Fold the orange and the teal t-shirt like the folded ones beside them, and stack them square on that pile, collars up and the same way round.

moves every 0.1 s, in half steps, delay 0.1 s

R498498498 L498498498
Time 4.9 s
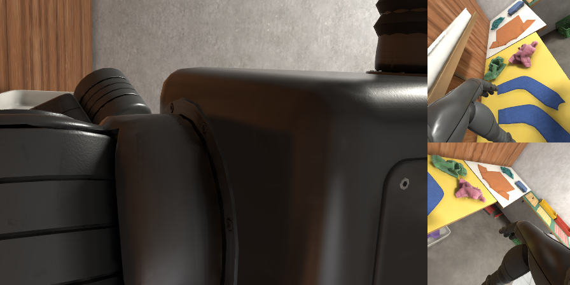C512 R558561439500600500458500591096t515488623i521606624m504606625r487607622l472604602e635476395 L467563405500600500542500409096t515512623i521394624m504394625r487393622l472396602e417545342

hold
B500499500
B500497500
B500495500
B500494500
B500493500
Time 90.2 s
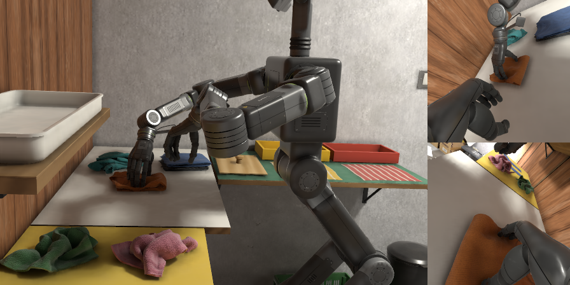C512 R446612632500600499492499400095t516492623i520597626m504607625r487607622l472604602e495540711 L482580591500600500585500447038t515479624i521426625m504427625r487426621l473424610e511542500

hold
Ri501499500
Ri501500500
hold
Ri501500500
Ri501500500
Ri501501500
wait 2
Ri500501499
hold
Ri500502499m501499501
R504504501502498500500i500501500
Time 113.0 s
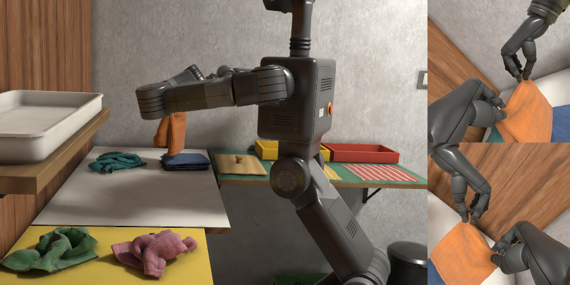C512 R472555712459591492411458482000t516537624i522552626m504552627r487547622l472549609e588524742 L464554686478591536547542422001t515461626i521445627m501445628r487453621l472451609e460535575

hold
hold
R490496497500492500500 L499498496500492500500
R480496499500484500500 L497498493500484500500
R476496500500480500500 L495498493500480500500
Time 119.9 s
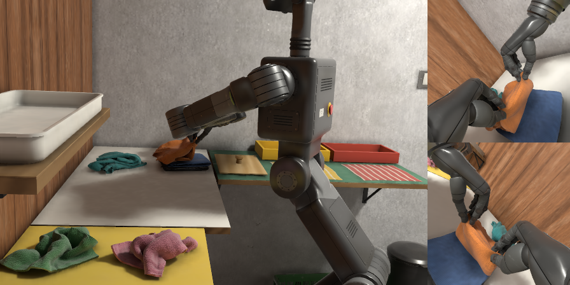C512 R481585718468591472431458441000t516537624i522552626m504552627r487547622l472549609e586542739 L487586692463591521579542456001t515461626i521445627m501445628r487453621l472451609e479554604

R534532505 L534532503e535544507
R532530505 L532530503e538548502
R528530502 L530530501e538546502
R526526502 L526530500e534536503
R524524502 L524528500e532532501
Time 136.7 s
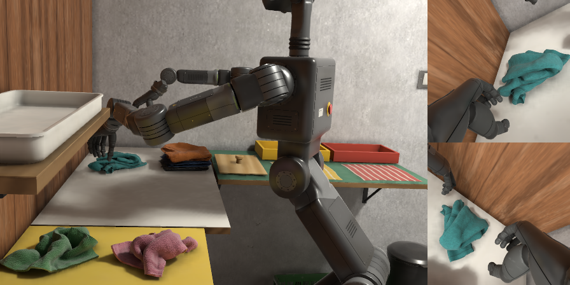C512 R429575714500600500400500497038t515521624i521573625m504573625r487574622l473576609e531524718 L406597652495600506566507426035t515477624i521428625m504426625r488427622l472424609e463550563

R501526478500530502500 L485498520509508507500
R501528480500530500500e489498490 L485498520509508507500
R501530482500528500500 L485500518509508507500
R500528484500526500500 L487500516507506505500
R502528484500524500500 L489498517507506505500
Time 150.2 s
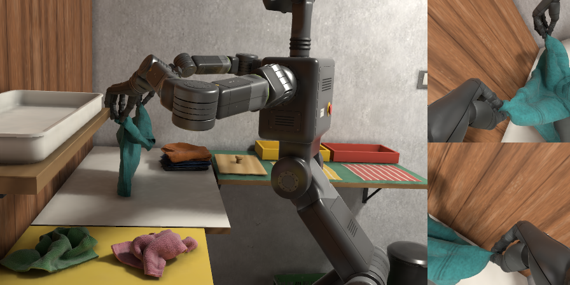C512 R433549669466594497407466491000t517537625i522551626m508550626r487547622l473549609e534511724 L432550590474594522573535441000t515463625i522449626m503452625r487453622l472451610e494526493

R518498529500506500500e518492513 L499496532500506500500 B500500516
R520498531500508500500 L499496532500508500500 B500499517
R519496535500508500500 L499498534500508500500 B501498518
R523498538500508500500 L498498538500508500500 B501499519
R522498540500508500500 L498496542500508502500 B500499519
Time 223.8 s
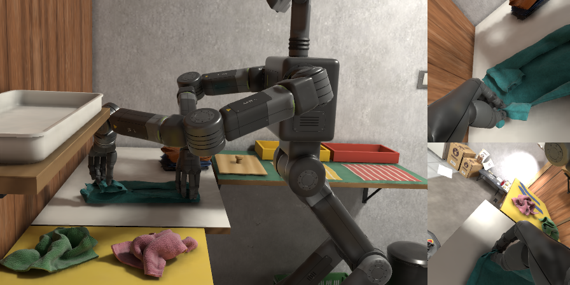C512 R490609589501600492510492401000t516539625i520553626m508550626r487547622l472549609e481533689 L426598578503600491533490406000t515461625i522448626m503451625r487453622l472451610e499546525

hold
hold
hold
hold
R501496508496500501500 L501498522496508499500
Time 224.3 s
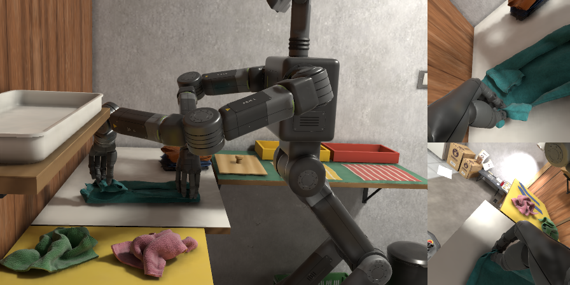C512 R491608590501600492510492401000t516539625i520553626m508550626r487547622l472549609e481533689 L426597579503599490532490406000t515461625i522448626m503451625r487453622l472451610e499546526

R502494514492500501500 L499498544492516499500
R501494520488500500500 L497498558490520498500
R501496520488500498500 L498498554492518499500
R501498518490500498500 L501500549492518499500
R502498514492500499500 L501500545492516499500
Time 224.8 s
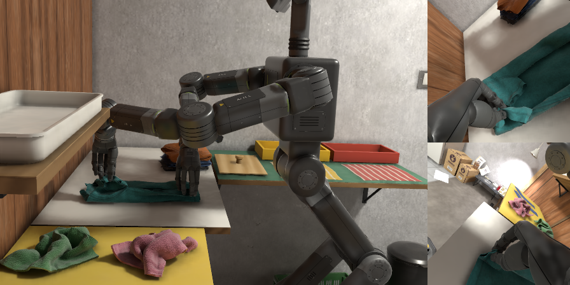C512 R490608593502599484510484402000t516539625i520553626m508550626r487547622l472549609e483533695 L425598590503599484519484403000t515461625i522448626m503451625r487453622l472451610e494544537

R502500514492502501500 L500504542492514499500
R504500515490500500500 L500506540494512501500
R504502515490500498500 L500512538494512501500
R502504512492500499500 L501518536494512499500
R502508512492500499500 L501524535494510499500e496486568
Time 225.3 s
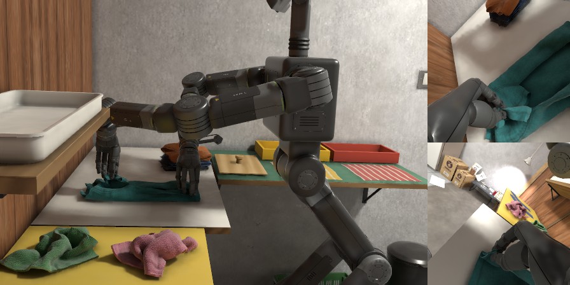C512 R490608597503597476510476403000t516539625i520553626m508550626r487547622l472549609e485534701 L424600600501597478507478403000t515461625i522448626m503451625r487453622l472451610e491542551

R502510512492500499500e509512518 L501528533494508501500e498484568
R502510512492500499500e517526523 L499528530494508501500e503486583
R502510512492500501500e520534525 L502528529496508501500e511488601
Re514522516 L506518517e509492572
L505506505e505496531
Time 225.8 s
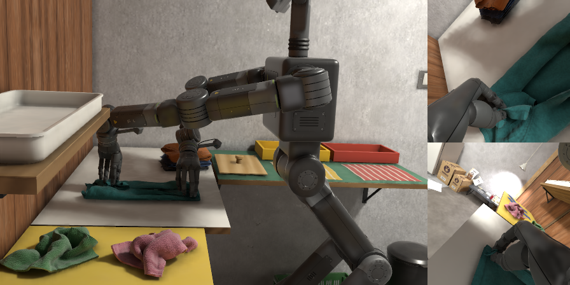C512 R490611600503595469510469405000t516539625i520553626m508550626r487547622l472549609e488538706 L424608608500596473500473404000t515461625i522448626m503451625r487453622l472451610e491538572

R503500496 Le499500506
hold
hold
hold
hold
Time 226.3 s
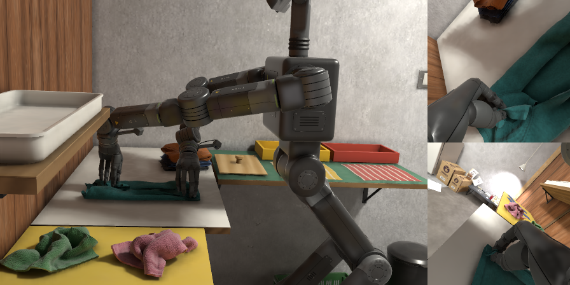C512 R490611600503595469510469405000t516539625i520553626m508550626r487547622l472549609e489539707 L424608608500596473500473404000t515461625i522448626m503451625r487453622l472451610e491538575

hold
R503498496 L503496496
hold
R503498496 L503496496e500496514
hold
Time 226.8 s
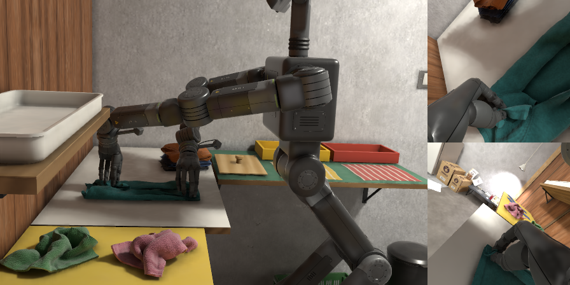C512 R490611600503595469510469405000t516539625i520553626m508550626r487547622l472549609e489539706 L424608608500596473500473404000t515461625i522448626m503451625r487453622l472451610e491538575

hold
hold
R504498499504500501500t503534483i499483492m497489494r500501500l500501500 L504496501502498500500t504467483i497519491m501506496r500498500l500498500e496506483
R504498501508500501500t501516492i500495496m496500498r500507500l499509501 L504496503504496501500t502485493i498505497m501495499r499489501l498491501e493512465
R504496503510500500500t499495499i500506499m497512499r500517500l499515501 L504496503506494499500t500508499i499488500m501483500r499480500l498479501
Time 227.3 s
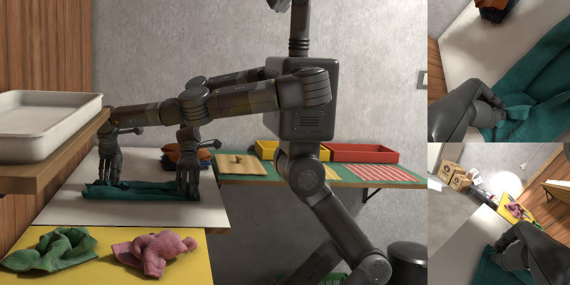C512 R490611600503596471510470405000t516540625i522553626m507550626r487548622l472550609e488538706 L424608609500596473500473404000t515460625i522448626m503450625r487452622l472450610e492537576

R503496507510500500500t499486499i499515500m498515499r500518500l500518500e498492500 L505496505508492499500t500517500i499487499m501486500r500480500l500481500
R503496509510500502500t499483500i499515500m499516499r501513500l501510499 L506496511508492501500t501521501i500482499m501482501l501488499
R503496509510500502500t500488501i500510501m500509500r501506500l501506499e503502505 L507496509508492501500t500513500i500489499m500491500r501494500l502494499
R501496506510500502500t500496500i500502500m500503500l501503499 L504496511508492501500t500504500i500495500m500495501
R503496509510500500500 L504496511510492500500
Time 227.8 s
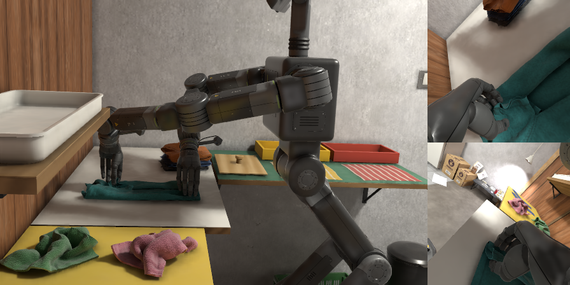C512 R490610602502598479510479403029t515525624i521569625m504568625r488567622l472568609e487535705 L424608611501598479507479402034t515478624i521429625m504429625r487430622l472429610e491541567

R502496510512500502500t500501500 L506496513510490500500m500501500
R502496514514500502500 L506496515508490501500
R502496516516500502500 L505498521508490501500e500504486
R501496518516500500500t500501500 L505498523508488501500e500502488
R501498518516500500500 L507496523510488502500e500504486
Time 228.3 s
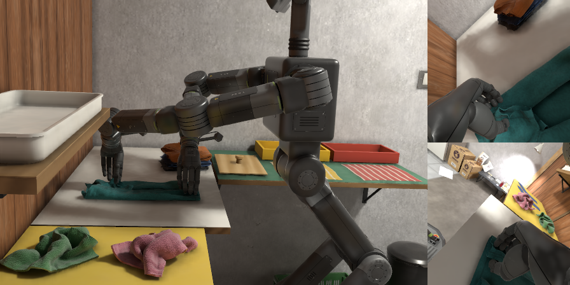C512 R490610607501600490510490401027t515526624i521568625m504568625r488567622l473570609e487533705 L425608616502599487515487402033t515477624i521429625m504430625r488430622l473428610e491543563

R499496518514500502500 L507496521510488503500e501506482
R501496518510500502500 L508498515508486503500
R502494516506500499500 L507496509508486501500
R500488516504502499500 L506488503510484502500
R498480514502506500500 L506482499510484503500
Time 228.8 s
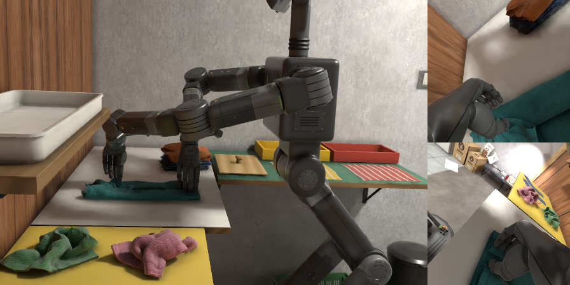C512 R489609612501600499510499400027t515526624i521568625m504568625r488567622l473570609e487529706 L426607621502600495527494404033t515477624i521429625m504430625r488430622l473428610e491544557

R496468512500512502500 L507470495508482503500
R495458509500516500500 L507460493508482503500
R493448509500520500500 L505450493508480503500
R493448509500520500500 L505448491508480503500
R495464505500514500500 L505464493506486501500
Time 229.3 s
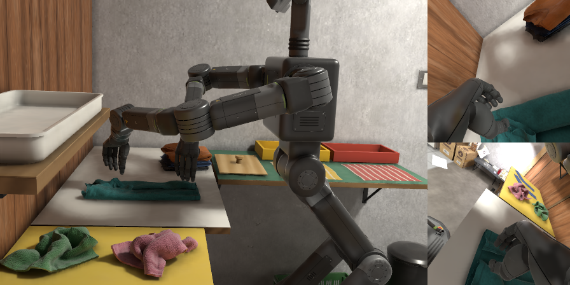C512 R487600615500600500497500400027t515526624i521568625m504568625r488567622l473570609e489525712 L426598621499600501543502410033t515477624i521429625m504430625r488430622l473428610e492543545

L505486497
hold
R500498498
hold
R490494513502506500500t500494500i500506500m500506500r500506500l500506500 L498494486500496500500t500502500i500497500m500497500r500497500l500496500
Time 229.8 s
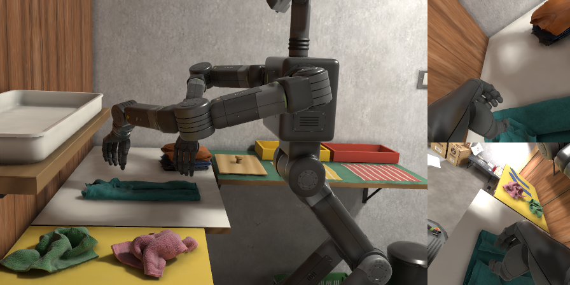C512 R487597616500600500493500400027t515526624i521568625m504568625r488567622l473570609e490523714 L427595620499600503547503412033t515477624i521429625m504430625r488430622l473428610e492541542

R466490539500514500500 L491492464502486498500e502488474
R447486559500522498500 L486490445503478496500t500502500i500498500
R442486564500524498500e534480542 L485492441503474496500
R441486558500524498500 L484492443503476496500
R439488553498526498500 L484492445503476496500
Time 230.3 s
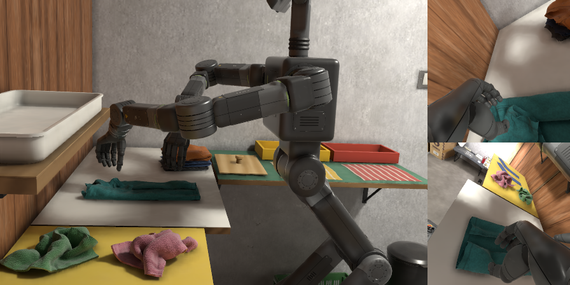C512 R475595627502600500478500403038t515521624i521574625m504574625r488573622l473576609e496521721 L424594610500600505560504420037t515479624i521427625m504427625r488427622l473424610e493539535

R440488546499526496500 L485492449503476496500
R441490540501524496500 L485494453503476496500
R442490534500524498500 L486494459505478497500
R443492528498524498500 L487496464505480497500
R442494520498524498500e493494493 L488496470505480497500
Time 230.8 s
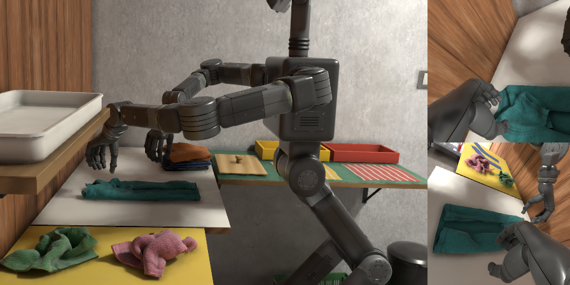C512 R460592638504600498457500410038t515520624i521574625m504574625r488573622l473576609e501519726 L420593598502600508575504434037t515479624i521427625m504427625r487427622l473424610e495538528

R444496510498524498500 L487496476502480498500
R443496501498524498500 L487498480502480498500
R444498498498524498500 L488500484505480497500
R444498494498524498500 L490498488505482497500
R445500492498524498500 L491498491502482498500
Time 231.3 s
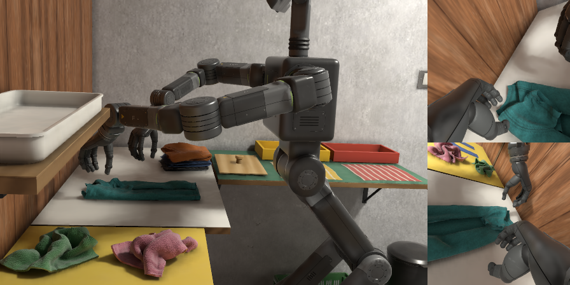C512 R444592639507600495439500421038t515520624i521574625m504574625r488573622l473576609e498519723 L417593593503599512586503448037t515479624i521427625m504427625r488427622l473424610e496538525

R443500487496522497500 L491500493502482498500
R444502485496522497500e471502465 L491502493504482499500
R444502481496524497500e470500461 L491502493505484497500e497496504
R444504479496524497500e472504459 L491502491503484496500
R443502475496522497500e469508453 L491500493502484498500
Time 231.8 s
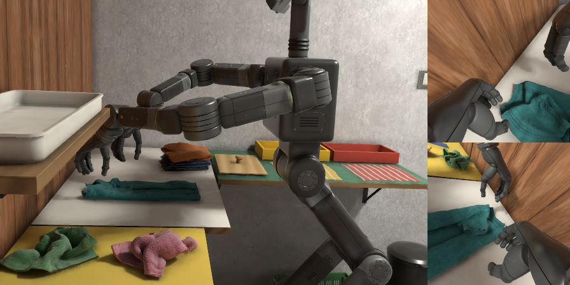C512 R430593635509599490424500435038t515520624i521574625m504574625r488573622l473576609e491520715 L414594591504599516593502462037t515479624i521427625m504427625r488427622l473424610e496538526

R444508471496522497500e471510451 L493506493503484496500
R445508465496524499500 L495506495505486497500
R445506461494524499500 L495504495504486499500
R446508455494522499500 L494506497502486498500
R445510449494522499500 L494506497503488496500
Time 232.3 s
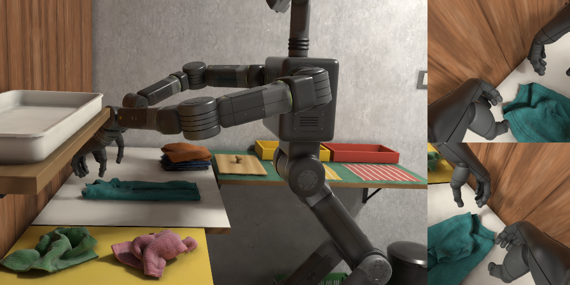C512 R415595626509598484412500452038t515520624i521574625m504574625r488573622l473576609e484522702 L411595590504598519597501475037t515479624i521427625m504427625r488427622l473424610e496538527

R458508455496518499500 L496504497502490498500
R479504477498510500500 L500502498
hold
hold
hold
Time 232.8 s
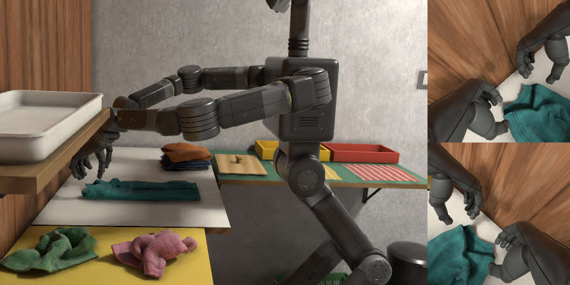C512 R408597619508598481408500461038t515520624i521574625m504574625r488573622l473576609e480526691 L410597590504598520598500481037t515479624i521427625m504427625r488427622l473424610e495539528

hold
R502498498
R500506498 L500506500
R496522499 L496520501
R492532499 L493532503
R490536498e496524475 L491536503
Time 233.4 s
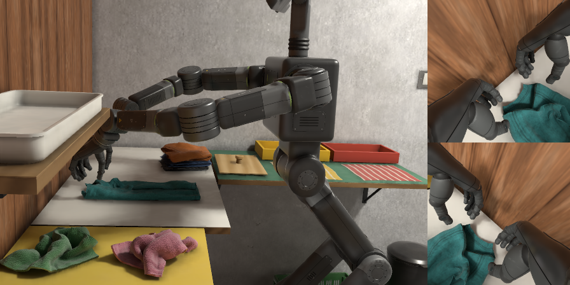C512 R407599619508598481408500461038t515520624i521574625m504574625r488573622l473576609e480527690 L410598590504598520598500481037t515479624i521427625m504427625r488427622l473424610e495540529

R492532497 L493532503
R496528499 L496528499500500500500
R500522500 L500524500
R502520500 L500520500
R502518500 L502518500
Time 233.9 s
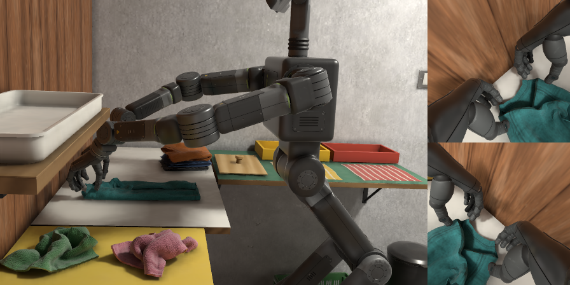C512 R405607619508598481408500461038t515520624i521574625m504574625r488573622l473576609e480533686 L408607590504598520598500480037t515479624i521427625m504427625r488427622l473424610e495544533

R502516500 L502518498
R502516498 L502514498
R502514498 L502512500
R502510498 L504510503
R504508501 L504508501
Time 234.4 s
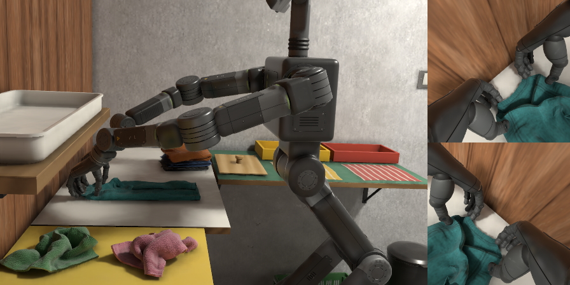C512 R405612619508598481408500461038t515520624i521574625m504574625r488573622l473576609e480536684 L408612590504598520598500480037t515479624i521427625m504427625r487427622l473424610e495547535

R504506501 L502506498
Lt500501500
Rr499501499
hold
hold
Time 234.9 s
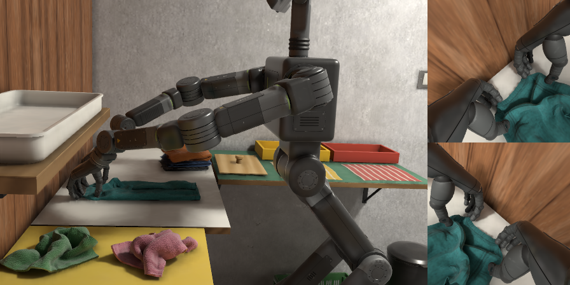C512 R405613619508598481408500461038t515520624i521574625m504574625r488574621l473576609e480537683 L408613590504598520598500481038t516479624i521427625m504427625r488427622l473424610e495547536

Rt500500501
Rr500500501
Lt499501500
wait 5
Rr501499499
R506504501t500506499i500495500m500496500r500494500l500494500 L504500499t499496500i500505500m500505500r500506500l500503500
R508504501 L507500497
R510504502t500506500i500495500m500496500 L509500497t500496500i500505500r500506500
R510504502i500495500m500496500r500495500l500495500 L510500498t500496500i500505500m500505500r500506499l500504500
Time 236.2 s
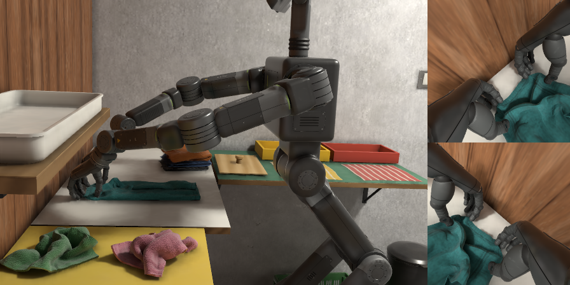C512 R405613619508598481408500461035t515522625i521571625m504572625r487571622l473573609e480537684 L408613590504598520598500481035t515479624i521429625m504429625r487430622l472425610e496547535

R510504503t500504500i500495500m500496500r500494500l500495500 L510500498t500496500i500505500m500505500r500506500l500504500
R510504503t500505500i500495500m500496500r500494500l500495500 L509500497t499496500i500505500m500505500r500506500l500504500
R510504503t500505500i500494500m500496500r500494500l500495500 L509500497t499497500i500506500m500505500r500505500l500505500
R510504503i500494500m500495500r500494500l500496500 Lt499497500i500506500m500505500r500506500l500505500
R510504503t500505500i500494500m500495500r500494500l500496500 L506500499t499496500i500506500m500505500r500506500l500506500
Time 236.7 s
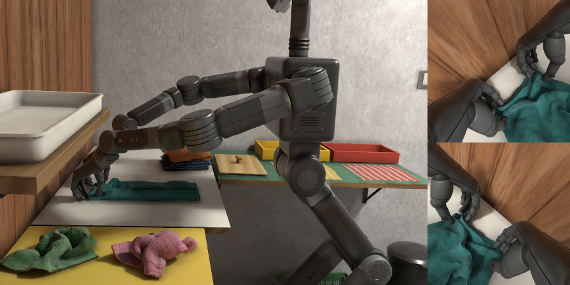C512 R407613620508598481408500461020t515529625i521564626m504565625r487562622l472564609e480536686 L410613590504598520598500480020t516472624i521437626m504436625r488439622l472432610e496548533

Rt500505500i500494500m500495500r500494500l500496500 L506500499i500507499m500505500r500505500l500506499
R508504501t500505500i500493500m500495500r500494500l500496500 L507500497t499496500i500507499m500505500r500506500l500506499
Rt499506500i500493500m500495500r500494500l500496500 L507500497t499496500i500507500m500505500r500506500l500506500
R508506501t499506500i500492499m500494500r500494500l500495500 Lt499495500i500506500m500506500r500506500l500505500
Rt499507500i500491498m500494500r500494499l500495500 L504502499t499495500i500507499m500506500r500505499l500505500
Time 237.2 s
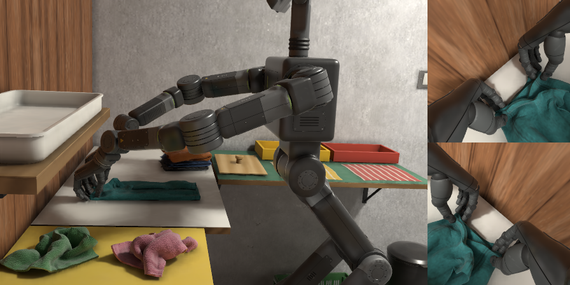C512 R408613620508598481408500461009t516534625i521556627m504559626r487553622l472558609e481535687 L411613590504598520598500480009t516468624i521445626m504443626r487448622l472441609e497548532

Rt500503499i500492498m500493499l500495500 L504502499t499493500i500508498m500507499l501506500
R506506503m500493499l501495500 Lt499497499m500507499
Rm500493499l501496500 Lt500489497i499508497m500504498l501505500
Rm500493499 Lt501475491i498515494m501508496
Rt500509497m500497498 Lt503463484i497520491m501510494
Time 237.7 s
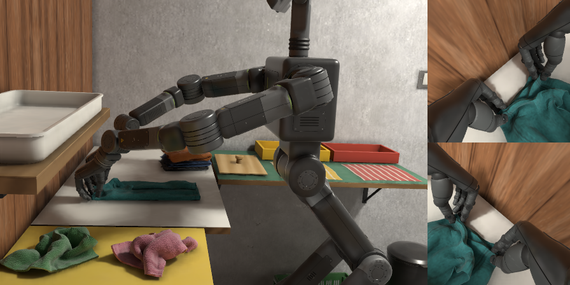C512 R408613620508598481408500461002t516535625i522550626m504553626r487547621l472551609e481535687 L411613590504598520598500480005t516468626i522448626m504448627r487453621l473448609e497548532

Rt501523492i498489496m501494497 Lt504461481i496523489m501512493l500501500
Rt503535484i497483492m501491494 Lt503462481
Rt504538481i497480490m501490494
hold
Rt504535482
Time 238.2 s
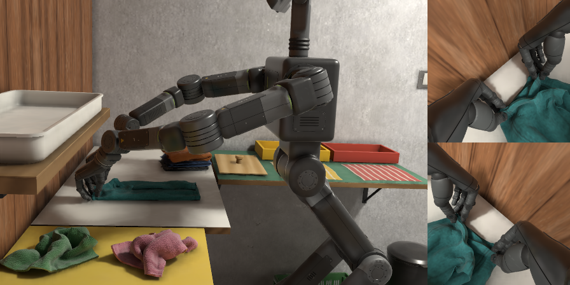C512 R408613620508598481408500461000t515539624i522551626m503551625r487547621l473549609e481535687 L411613590504598520598500480001t516465625i522448626m504448626r487453621l473451609e497548532

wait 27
R506494501 L504490499e497490495
R508482501 L506480499
R508472503e498476510 L508470499
R510468503t503527487i497483492m501492496 L510466500
R512466502t502519493i498487495m501495498 L512464502
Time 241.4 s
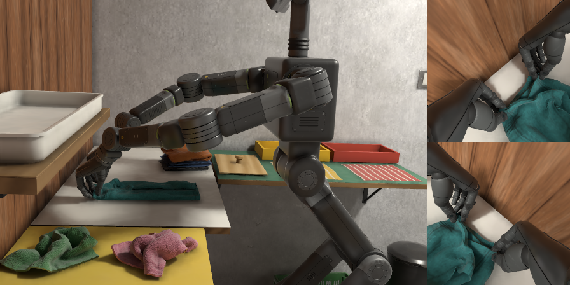C512 R409610620508598481408500461000t515540624i522551626m503551625r487547621l473549609e481533689 L412610590504598520598500481001t516464625i522448626m504448626r487453621l473451609e497545530

R514466500t502516494i498489496m501496498 L514466500
R516464502500500502500 L516464500502500502500
R518464503497500504500t502517494i497489496m501494498 L518464501
R522462503497502504500 L522462501501498504500
R522464501499502504500 L522464501
